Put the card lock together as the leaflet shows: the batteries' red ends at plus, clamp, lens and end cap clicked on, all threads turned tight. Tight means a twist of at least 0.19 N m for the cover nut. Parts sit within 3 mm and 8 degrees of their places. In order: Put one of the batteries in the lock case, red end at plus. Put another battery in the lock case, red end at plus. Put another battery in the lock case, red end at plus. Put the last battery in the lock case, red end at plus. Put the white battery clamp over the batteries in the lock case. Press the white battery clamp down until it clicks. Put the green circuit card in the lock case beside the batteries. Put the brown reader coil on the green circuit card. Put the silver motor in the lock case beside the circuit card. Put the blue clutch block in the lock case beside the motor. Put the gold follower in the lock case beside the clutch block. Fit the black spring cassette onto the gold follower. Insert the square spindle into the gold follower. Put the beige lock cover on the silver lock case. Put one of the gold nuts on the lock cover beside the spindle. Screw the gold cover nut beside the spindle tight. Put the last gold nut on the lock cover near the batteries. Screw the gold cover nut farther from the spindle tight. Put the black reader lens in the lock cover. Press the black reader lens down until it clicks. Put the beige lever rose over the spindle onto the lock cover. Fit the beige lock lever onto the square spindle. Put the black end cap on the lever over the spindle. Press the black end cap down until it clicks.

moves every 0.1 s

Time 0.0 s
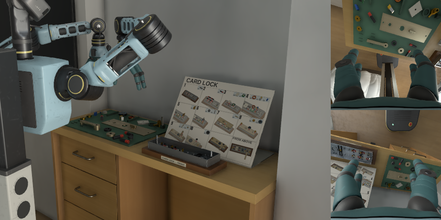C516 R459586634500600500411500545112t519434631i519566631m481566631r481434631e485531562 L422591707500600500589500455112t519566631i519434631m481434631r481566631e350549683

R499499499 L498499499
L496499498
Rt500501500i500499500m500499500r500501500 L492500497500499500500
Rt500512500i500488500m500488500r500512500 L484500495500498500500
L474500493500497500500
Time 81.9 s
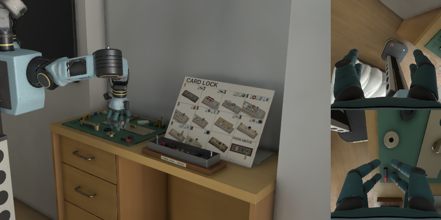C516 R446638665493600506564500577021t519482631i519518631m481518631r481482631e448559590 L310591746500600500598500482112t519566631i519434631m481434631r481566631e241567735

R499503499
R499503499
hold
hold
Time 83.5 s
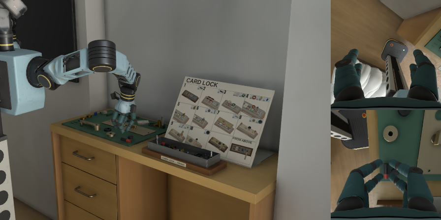C516 R450638661481597516565500576013t519486631i519514631m481514631r481486631e443552586 L310591746500600500598500482112t519566631i519434631m481434631r481566631e241567735

hold
hold
R500507499t500505500i500495500m500496500r500504500
R500513499
R500518498500501499500r500504500
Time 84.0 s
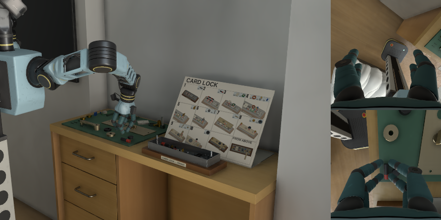C516 R450640661481597516565500576007t519489631i519512631m481512631r481488631e444553586 L310591746500600500598500482112t519566631i519434631m481434631r481566631e241567735

R500517498t500503499i500495498m500495499r500504499
R499514498t500507497i500489495m500489496r500511496
R499510499t500500501i500500501m500500501r500501500
R499507499t500498501i500502501m500502501r500499501
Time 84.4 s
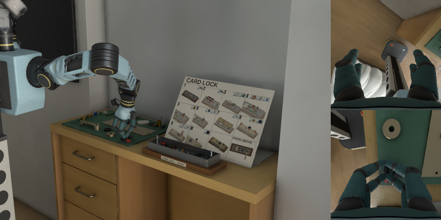C516 R451645661482597516566500575000t519493630i519506629m481506630r481493630e445555587 L310591746500600500598500482112t519566631i519434631m481434631r481566631e241567735

R499504500
R498502503t500499500
R496501506
R494501509m500501500
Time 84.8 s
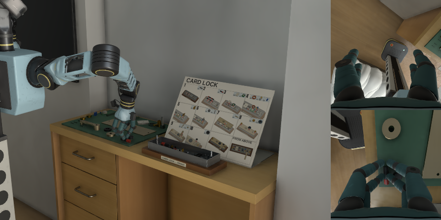C516 R450646662482597516566500575003t519490631i519509631m481509631r481491631e446556588 L310591746500600500598500482112t519566631i519434631m481434631r481566631e241567735

R494500510m500501500
R494500510
R494500510
hold
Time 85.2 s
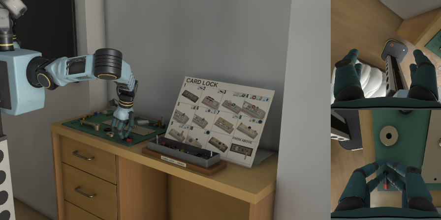C516 R448647665482597516566500575003t519490631i519509631m481510631r481490631e448559589 L310591746500600500598500482112t519566631i519434631m481434631r481566631e241567735

R497499504
R498497501
R499495500
R499490499
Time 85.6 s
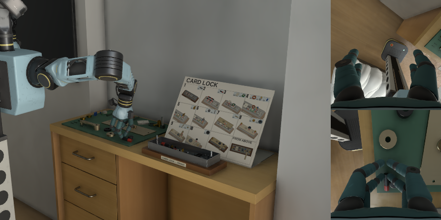C516 R448646666482597516566500575003t519490631i519509631m481510631r481490631e448560589 L310591746500600500598500482112t519566631i519434631m481434631r481566631e241567735

R499486499
R499485500498499498500
R498485501496499495500t500494500i500507500m500506500r500494500
R498486502493499493500t500491500i500509500m500509500r500491500
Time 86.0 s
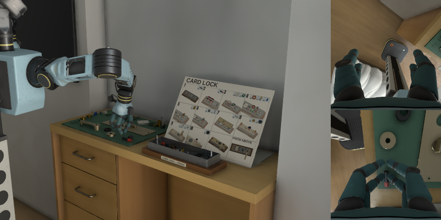C516 R448642666484598514566500575005t519490631i519510631m481510631r481490631e447559588 L310591746500600500598500482112t519566631i519434631m481434631r481566631e241567735

R498487501493499492500e505507506
R499490501494499493500i500505500e505507506
R498494500496499495500
R498498499
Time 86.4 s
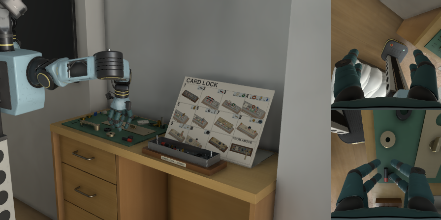C516 R447638667492599507565500576021t519482631i519518631m481518631r481482631e449561590 L310591746500600500598500482112t519566631i519434631m481434631r481566631e241567735

R499501499499500498500
R500503499
hold
hold
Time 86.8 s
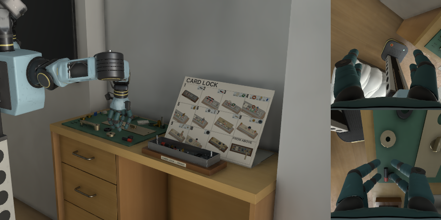C516 R447639667494600506565500576021t519481631i519518631m481519631r481482631e449561590 L310591746500600500598500482112t519566631i519434631m481434631r481566631e241567735

hold
hold
R500508499503500505500t500502499i500497499m500497499r500503499 Le499496499
R501516498507500509500
R502521497508501510500
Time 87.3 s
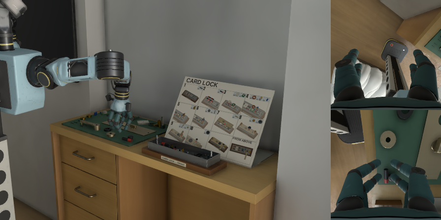C516 R447641667489599508565501576018t519483630i519517630m481517630r481483630e449560590 L310591746500600500598500482112t519566631i519434631m481434631r481566631e241567734

R502521497508501509500t500501500
R502517498r500501500
R501513499i500499500m500499500
R500508499t500501500r500501500
